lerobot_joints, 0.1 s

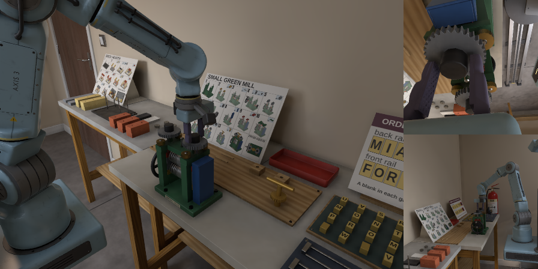R joints 66 16 44 113 -30 64 -126, 419 -202 1068, 2 2 -100, -100 -3 -2, 38. Torso joints 519. Base. Camera 0 -670 1369, 64 64 -42, 71 -71 -1
{"j1.pos": 66.2, "j2.pos": 16.3, "j3.pos": 43.8, "j4.pos": 113.3, "j5.pos": -29.7, "j6.pos": 64.3, "j7.pos": -125.6, "grip.pos": 53, "t1.pos": 519.3, "forward.pos": 0.0, "left.pos": 0.0, "turn_left.pos": 0.0}

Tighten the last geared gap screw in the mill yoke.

{"j1.pos": 69.7, "j2.pos": 18.7, "j3.pos": 48.3, "j4.pos": 111.8, "j5.pos": -33.2, "j6.pos": 66.4, "j7.pos": -150.1, "grip.pos": 53, "t1.pos": 519.2, "forward.pos": 0.1, "left.pos": 0.0, "turn_left.pos": 0.0}
